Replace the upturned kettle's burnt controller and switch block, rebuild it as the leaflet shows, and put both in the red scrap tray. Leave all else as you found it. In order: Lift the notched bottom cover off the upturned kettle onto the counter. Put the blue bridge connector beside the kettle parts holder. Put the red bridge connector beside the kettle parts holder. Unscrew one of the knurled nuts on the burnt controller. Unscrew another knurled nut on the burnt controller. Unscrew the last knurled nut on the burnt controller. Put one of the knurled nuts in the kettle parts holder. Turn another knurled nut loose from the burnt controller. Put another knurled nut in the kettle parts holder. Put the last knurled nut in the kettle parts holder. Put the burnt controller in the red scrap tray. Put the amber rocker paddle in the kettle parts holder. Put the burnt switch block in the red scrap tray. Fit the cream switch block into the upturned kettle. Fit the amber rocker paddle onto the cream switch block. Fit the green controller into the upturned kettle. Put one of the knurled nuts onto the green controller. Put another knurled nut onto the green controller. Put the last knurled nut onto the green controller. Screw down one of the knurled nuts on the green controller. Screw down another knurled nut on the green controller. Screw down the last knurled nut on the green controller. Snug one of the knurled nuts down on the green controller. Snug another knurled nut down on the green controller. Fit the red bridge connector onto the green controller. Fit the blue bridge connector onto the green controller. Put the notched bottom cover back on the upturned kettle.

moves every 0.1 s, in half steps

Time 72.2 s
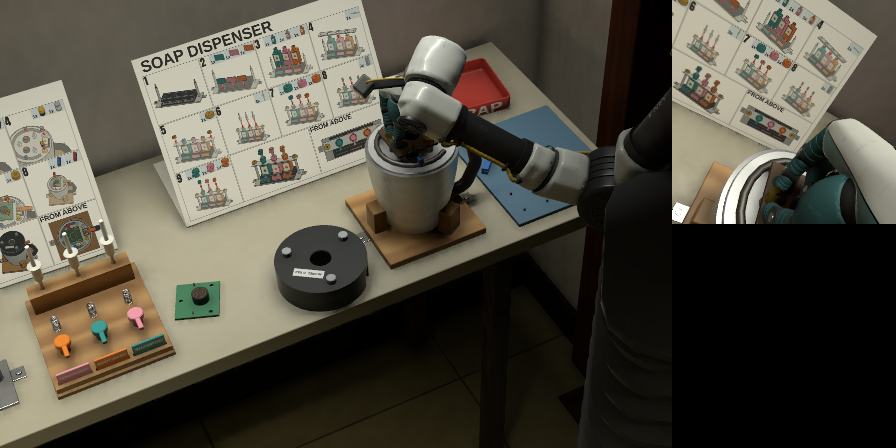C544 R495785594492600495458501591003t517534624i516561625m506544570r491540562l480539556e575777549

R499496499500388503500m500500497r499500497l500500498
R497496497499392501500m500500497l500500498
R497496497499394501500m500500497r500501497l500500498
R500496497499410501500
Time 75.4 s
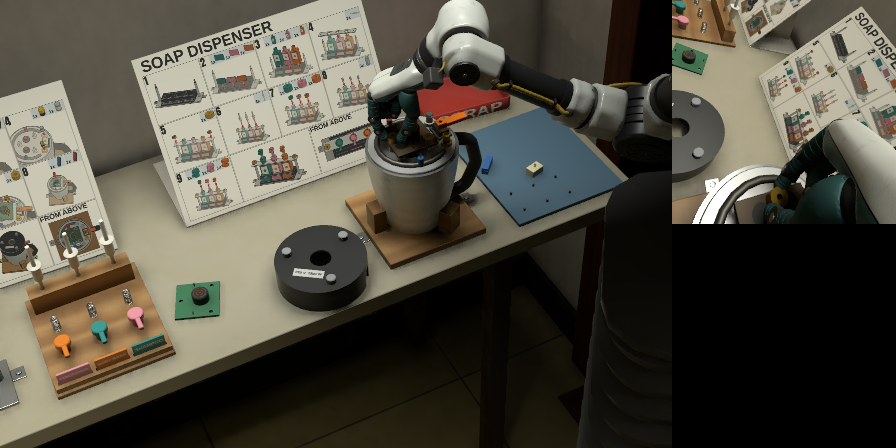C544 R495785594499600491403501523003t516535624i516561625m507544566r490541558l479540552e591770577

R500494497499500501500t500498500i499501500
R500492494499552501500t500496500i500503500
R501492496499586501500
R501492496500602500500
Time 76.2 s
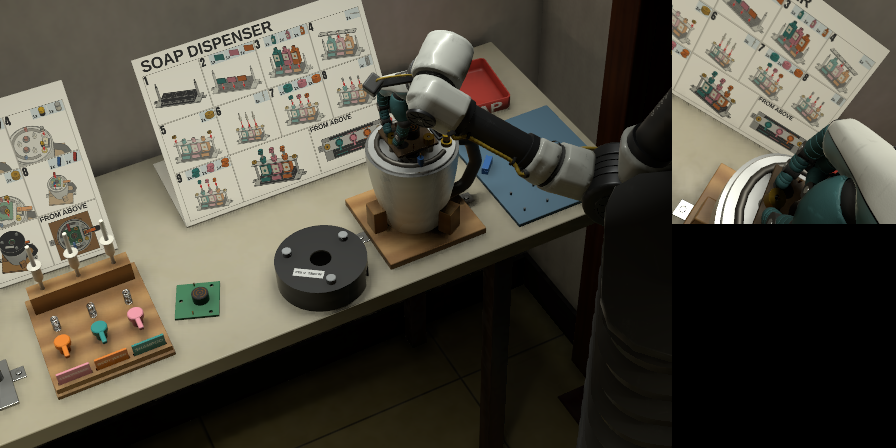C544 R495784593490599496468501595009t516530624i516565625m507544569r490540561l479540554e573776547

R500502494500628497500
R500502494501606499500t499504500i500495500
Rt500502499i500498499r500500501
R501498499501492499500t501507498i501493498m500500498r500500498l500501498
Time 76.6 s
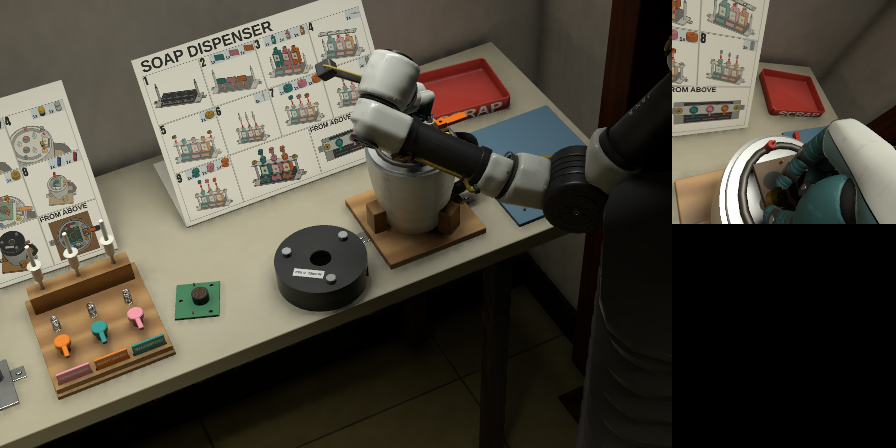C544 R495785593490599503534501594005t515533625i515562626m507544574r490540566l478539560e559770541

R503498500500430500500t502512496i502488496m500500497r500500497l501500497
R503496500500392500500t502513496i502487496l501501497
R503496500501376501500t501513496i502487496m500500497r500500497l501501497
R500496500501376501500m500500497r500500497
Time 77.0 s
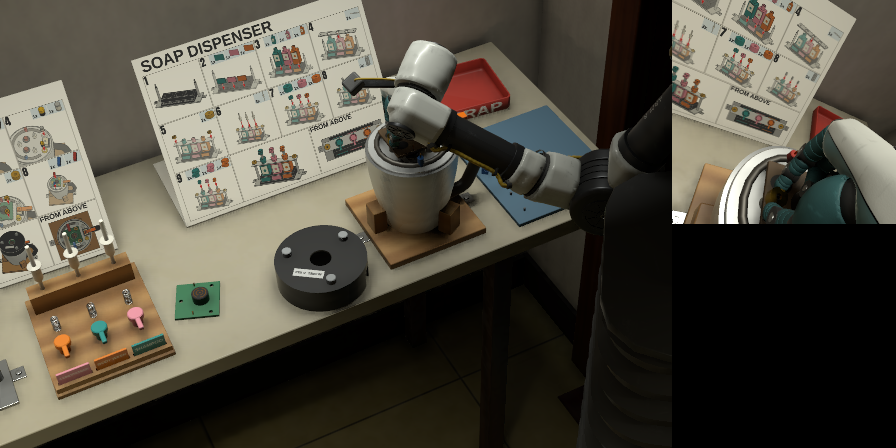C544 R495785593490599496472501596003t516534624i515561625m507544571r490540563l479540556e572776546

R499496499501384501500m500500497l500500498
R499496499500390500500m500500497r500500497l500500498
R499496499499394501500
R497496497499394501500t499512496m500500498l500500498
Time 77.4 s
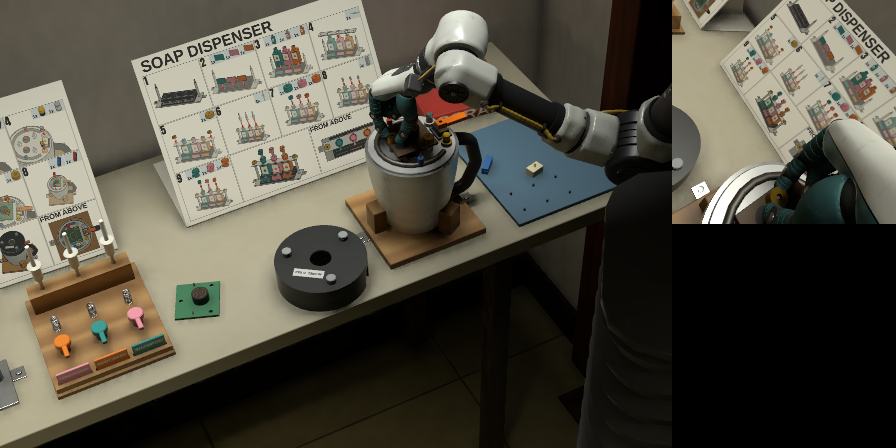C544 R495785594496600492412500548003t516534624i515561625m507544567r491540559l479540554e587774568

R499494496499422501500t500506498i501494498m500500499l500500499
R500494497497468500500t501500500i500501500m500500501r500500501l500500501
R501494496497522500500t501497500i500502500
R501492496500568500500t500496500i500503500
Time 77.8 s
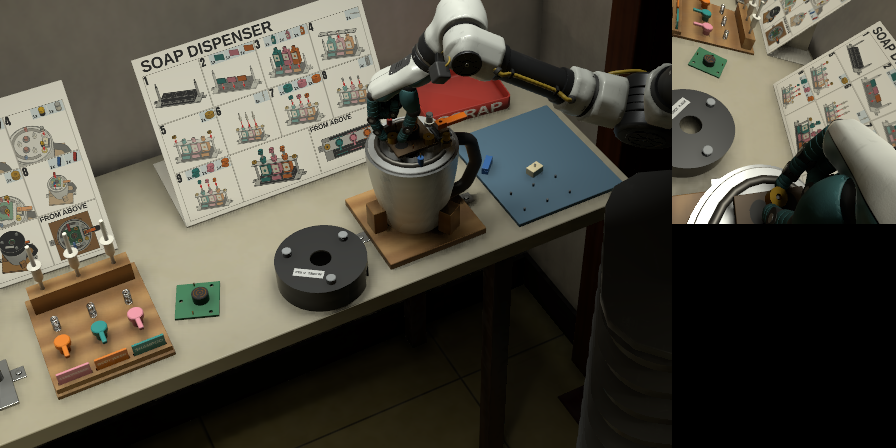C544 R495785594498599490403501523006t516533624i515563625m507544568r491540560l479540554e591769578

R501492496500596500500
R501494496500606500500
R500496497501608499500
R500498497501614499500
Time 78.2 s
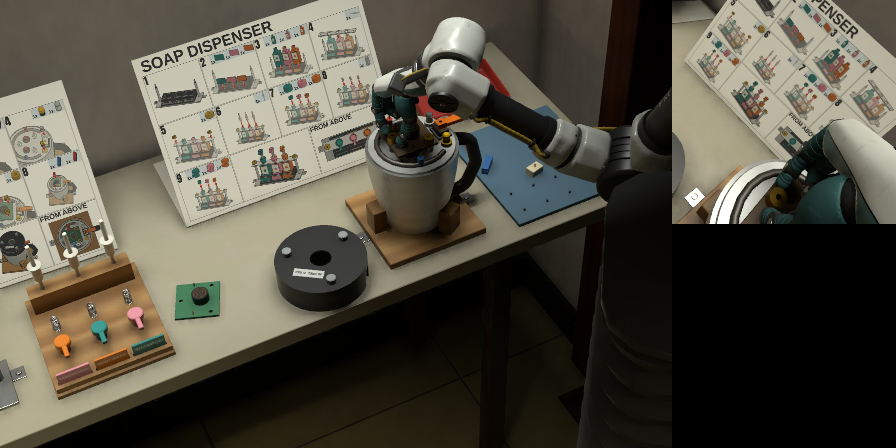C544 R495784593492599493439501579010t516530624i515565625m507544568r491540560l479540554e579777555

R500498497501622499500t499503500i500497500m499499506r499500506l500499505
R501500496501626499500t499504500i500496500
R500502494501624499500i500495500
R501500496503586497500t500501499i500498499
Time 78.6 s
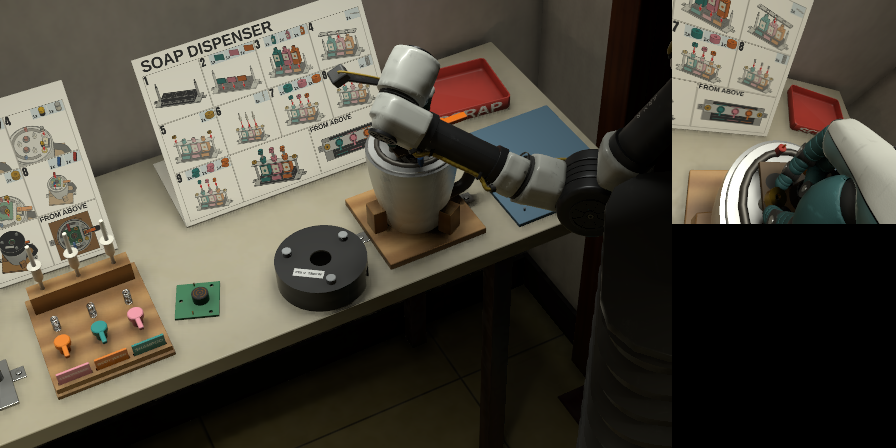C544 R495785593489599501519501598005t515533624i515563626m506543574r490540566l478539559e562772541

R500498497503532497500t501505498i501493497m500500499r500500499l501500499
R503498500501466499500t501511497i502488496m500500497r500500497l501500497
R503496500499412501500t502512496i502488496
R503496500500382500500m500500497r500500497
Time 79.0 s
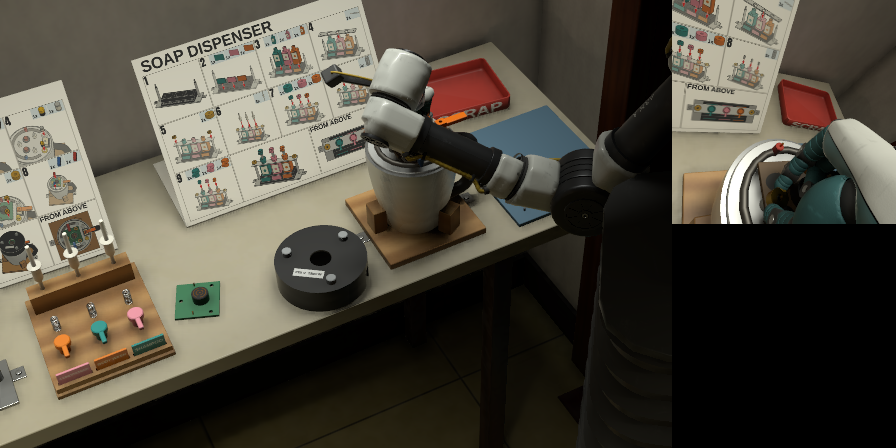C544 R495785593490599500507501600003t516534624i516561625m506543572r490540563l479539557e565773542

R501496499501374501500t501512496m500500497r500500497l501501498
R500496500501380501500m500500497l501501498
R499496499500386500500t499511497m500500497r500500497l500501498
R499496499500392500500
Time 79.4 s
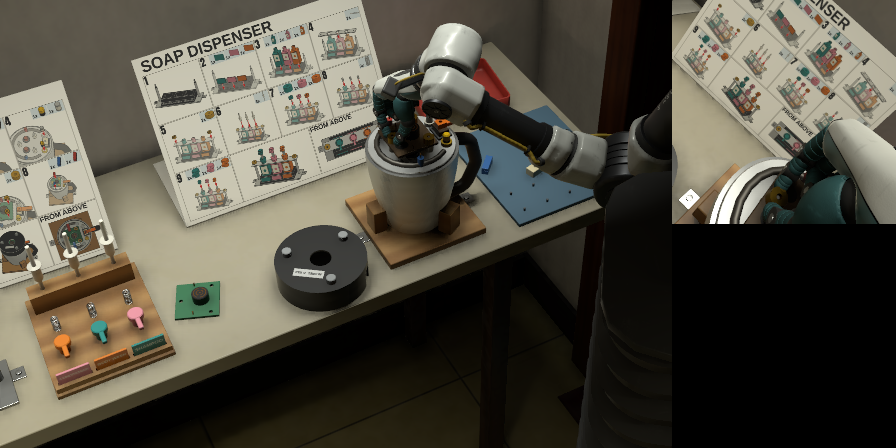C544 R495785594494600493430500571003t517534623i516561625m506544568r490540561l479540555e582777558

R499496499499394501500m500500497r500501497l500500498
R500496497499402501500t500509497i501491497
R500494497497440500500t500503499i500497499m500500501r500500501l501500500
R500494497497488500500t500499500i500501500l500500501
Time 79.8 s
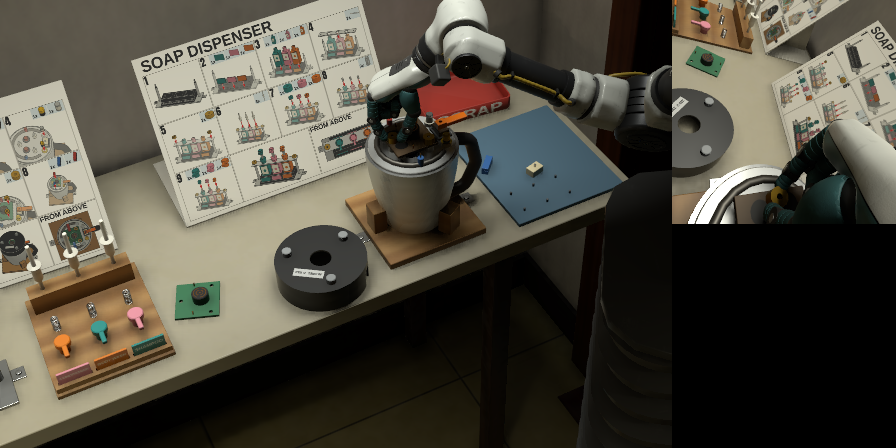C544 R495785594499600491401501517003t516534623i515562625m506544566r490540558l479540553e591769579

R499492496499542501500t500498500i500501500
R501492496499582501500
R501492496500602500500
R503494497501608499500
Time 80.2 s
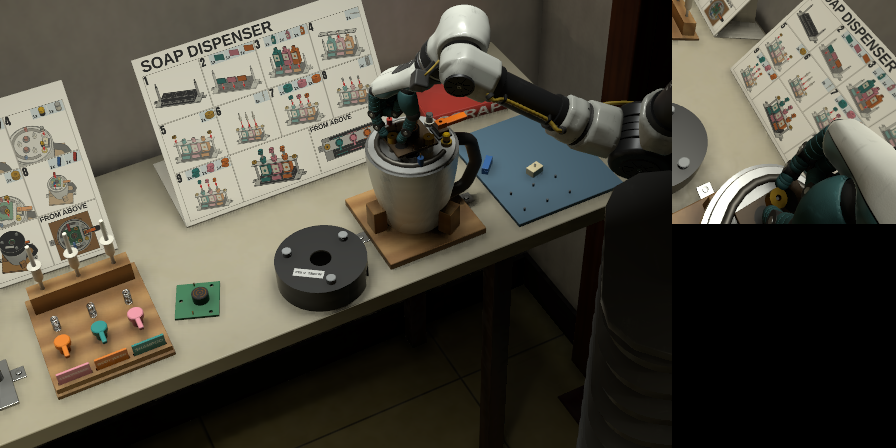C544 R495784593494599491418500558006t516532624i516564625m506544568r490540560l478540554e585775565

R501498496501612499500
R501500496501618499500
R501500496500624497500t499500501i500501500m500500507r500500506l501499506
R501500496500628497500t499502500i500497499m500500506l501499505
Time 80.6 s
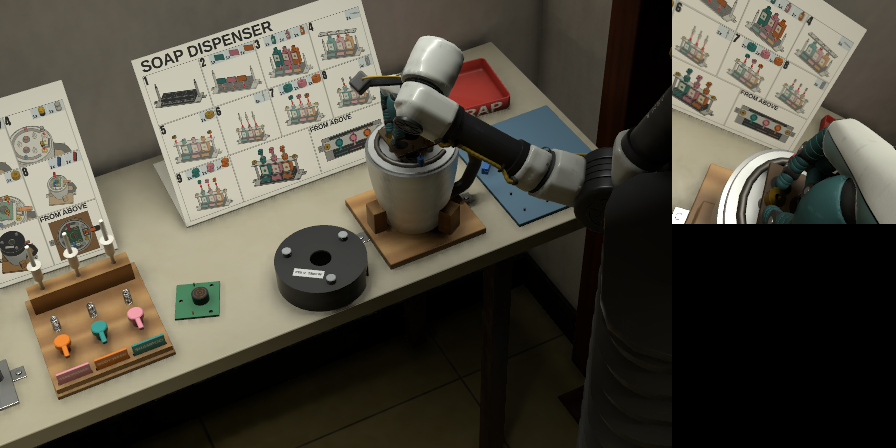C544 R495784593489599497485501599007t516532624i515564625m506543569r490540561l478540555e569775544

R499502496501612499500t500508498i501491498m500500502r500501502l501500502
R500500497504564499500t501512496i502487496m500500497r500500497l500500497
R501498499501506499500r500500497l501500497
R503498500500442500500t502511497i501489497m500500497r500500497l501500498
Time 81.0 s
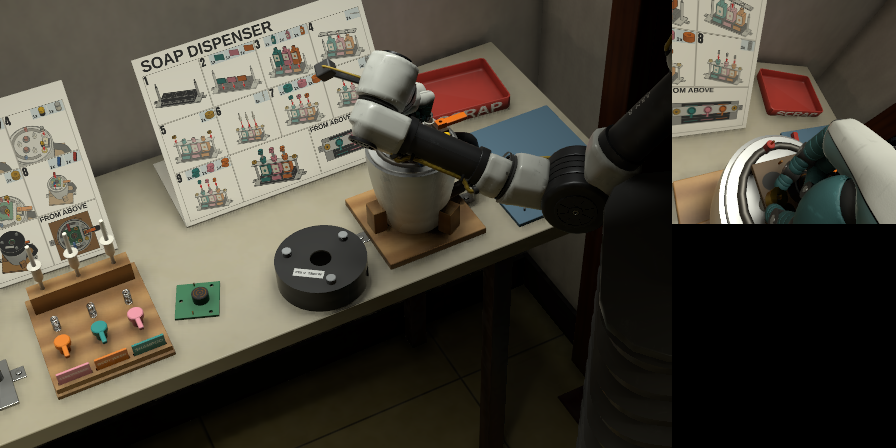C544 R495785593490599503532500595003t514534623i516561624m506543570r490540562l479539556e560771541

R503498500500398500500i501489497m500500497r500500497l501501498
R503496500500376500500m500500497l500500498
R500498500500374500500m500500497r500501497l500500498
R499498499501382501500m500500497r500501497l500500498
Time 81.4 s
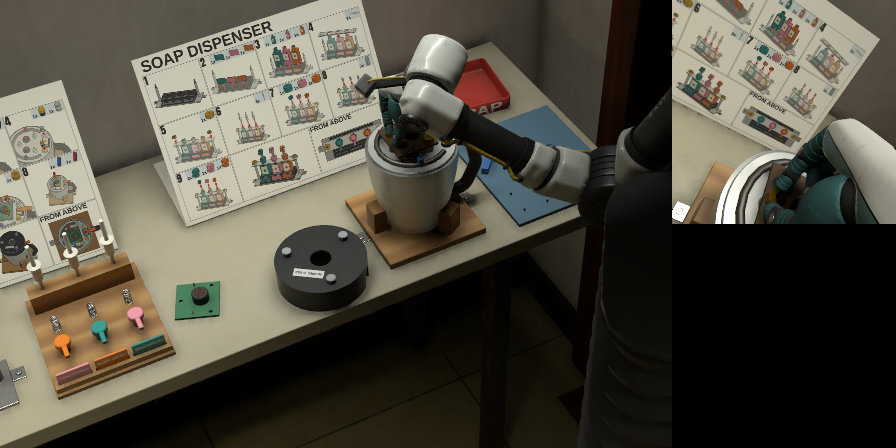C544 R495785594491599495456501590003t516534624i516561625m507543567r490540559l479540554e575777549

R499498499501388501500
R497498497500392500500m500501498r500501498l500501499
R497498497499392501500
R499496496497412500500
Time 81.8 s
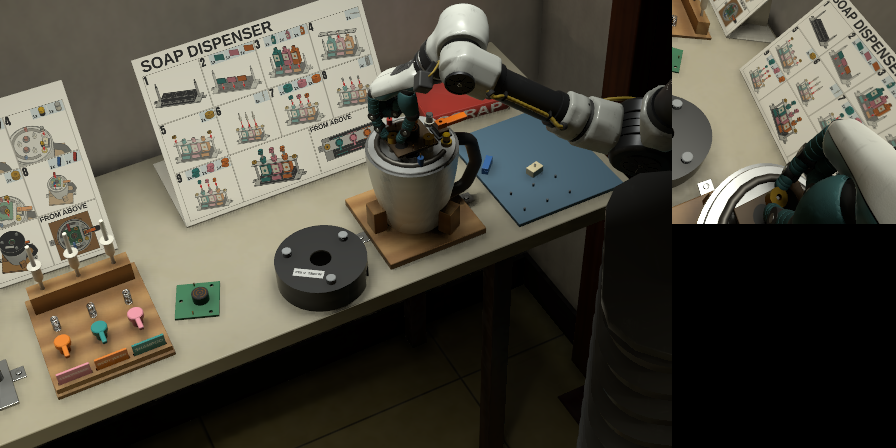C544 R495785594497600491406500535003t516534624i516561625m507544564r490541557l479540552e589772573

R500496497497452500500m500501499r499501499l500501499
hold
R500498494499498501500
hold
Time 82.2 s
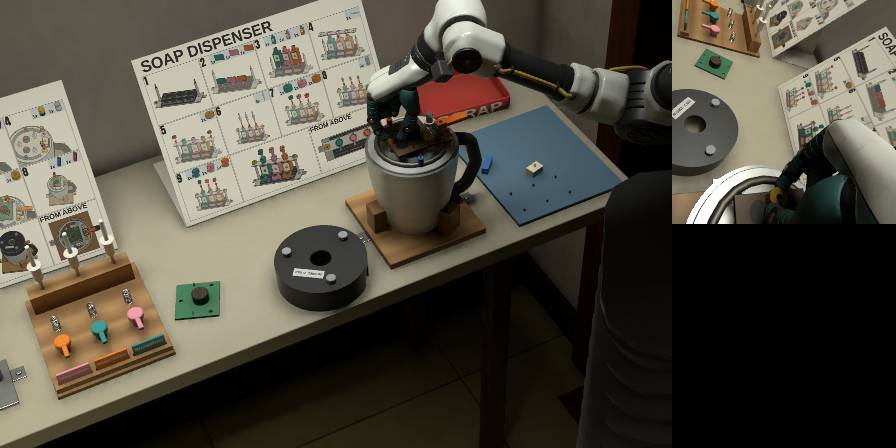C544 R495785594499600490401500514004t515535624i515561625m507545563r490542556l478541551e592768581

hold
R500496497500504500500t501508497i502491497r500501500
R500496497500514500500t500503499i500496499
R501494496500546500500t500499500i500501500r500499500
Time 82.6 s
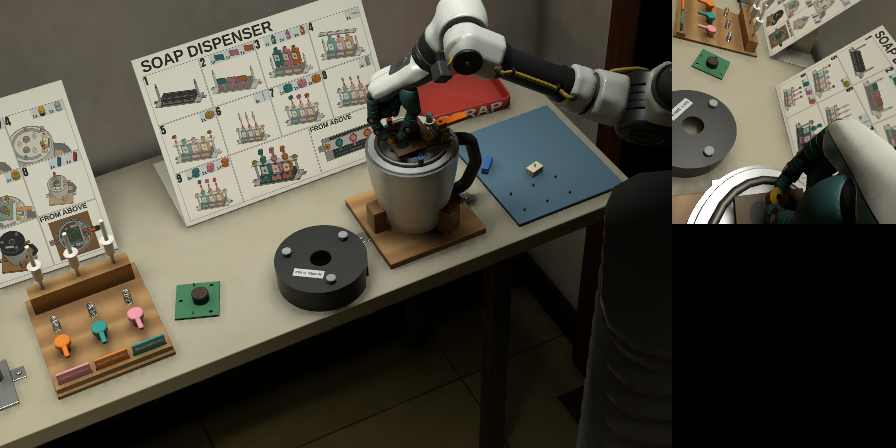C544 R495785594498599490402500518004t515534624i516561625m507545563r490543556l478541551e592768580

R501492496500582500500t500498500i500503500r500499500
R501492496500602500500
R501494496500606500500i500501500
R501498496501610499500
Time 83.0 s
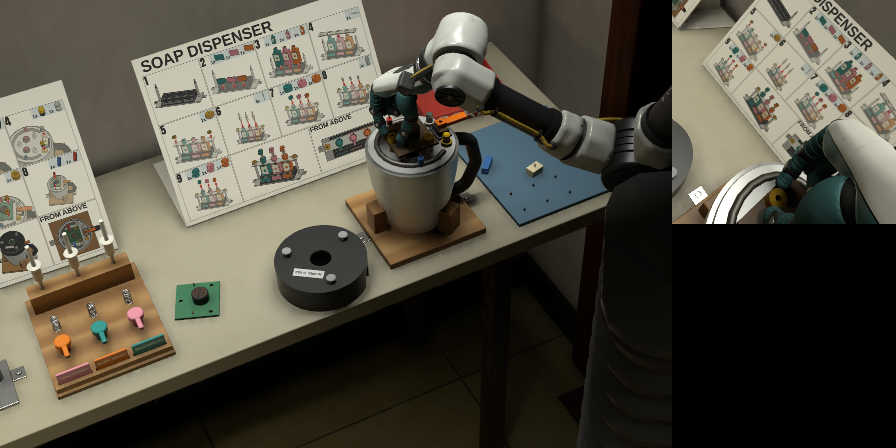C544 R495784593492599492431500572008t515532624i516564625m507545563r490542556l478541551e582776559

R500498497500618497500
R500498497500624497500t500502501i500497501m500498511r500499510l501498509
R500500497503626497500i500496500
R500502494503614497500i500495500r500499508
